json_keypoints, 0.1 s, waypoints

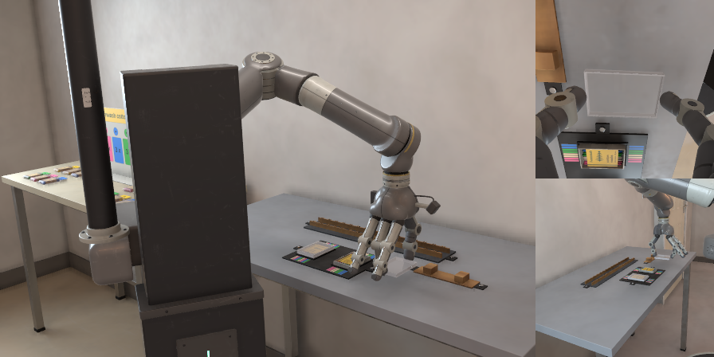R 1 -470 63, -1 1 -100, -47 88 2, 82, tips 0 -55 176, 30 119 162, 0 50 178, -30 119 162. Base. Camera -1118 136 580, 93 -26 -24, -28 -96 -5
{"arm": {"points": [2.4, -471.5, 183.1, 25.0, -515.0, 62.3, -23.2, -425.4, 63.8], "thumb": [0.0, -54.8, 175.8], "index": [30.3, 118.7, 162.1], "middle": [0.0, 50.3, 178.3], "ring": [-30.3, 119.2, 161.9]}, "base": [0.0, 0.0, 0.000]}

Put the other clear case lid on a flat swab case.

{"arm": {"points": [92.3, -445.4, 183.3, 111.9, -482.0, 62.6, 70.6, -405.5, 64.0], "thumb": [0.0, -52.8, 175.8], "index": [30.3, 117.7, 163.0], "middle": [0.0, 48.3, 178.2], "ring": [-30.3, 120.9, 160.0]}, "base": [0.6, 0.0, 0.000]}
